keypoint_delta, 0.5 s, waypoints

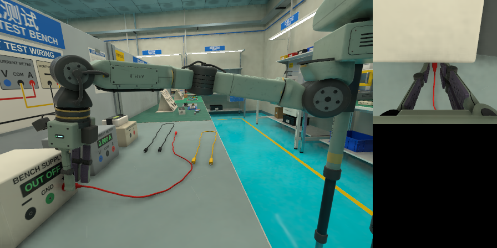R -275 206 371, -17 98 1, 4 -1 100, 24. Base. Camera 265, -1 22 98, 100 5 0

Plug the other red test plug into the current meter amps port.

R518476518498499501500500501
